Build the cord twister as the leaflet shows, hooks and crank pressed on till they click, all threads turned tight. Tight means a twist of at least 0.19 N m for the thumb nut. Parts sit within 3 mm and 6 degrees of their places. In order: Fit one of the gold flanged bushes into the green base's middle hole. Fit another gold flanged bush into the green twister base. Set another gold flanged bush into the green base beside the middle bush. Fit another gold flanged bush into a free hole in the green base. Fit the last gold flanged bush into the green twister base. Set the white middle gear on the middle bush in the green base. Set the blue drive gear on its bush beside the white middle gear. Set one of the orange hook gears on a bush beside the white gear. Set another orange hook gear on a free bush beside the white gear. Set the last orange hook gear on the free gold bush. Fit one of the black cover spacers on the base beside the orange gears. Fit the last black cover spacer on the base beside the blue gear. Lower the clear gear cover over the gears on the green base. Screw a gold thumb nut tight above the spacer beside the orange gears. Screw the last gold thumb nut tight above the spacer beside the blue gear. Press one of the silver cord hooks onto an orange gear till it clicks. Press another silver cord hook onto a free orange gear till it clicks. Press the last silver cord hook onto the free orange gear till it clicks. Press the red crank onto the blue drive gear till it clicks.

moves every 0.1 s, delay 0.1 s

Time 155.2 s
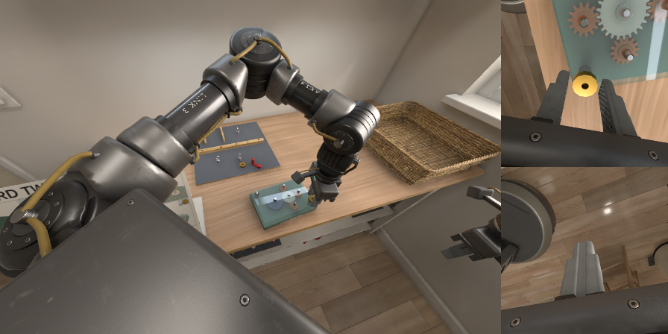C549 R619610279500600501598499518000e642517227 L552624323500600500502500600032e502531348 E533549

hold
L500499500500501500500
L500499500500512500500
L500499500500526500500
L500499500500542500500e502490496
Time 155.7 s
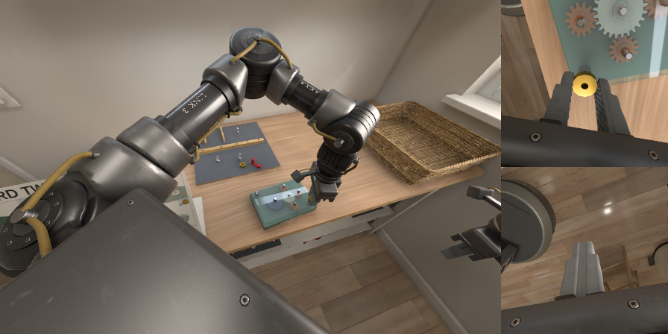C549 R619610279500600500598499518000e642517227 L552624323500600500518500598024e502531348 E533549

L500499500500553500500
L500499500500559500500
L500499500500561500500e502487494
L500499500500561500500
L500499500500561500500
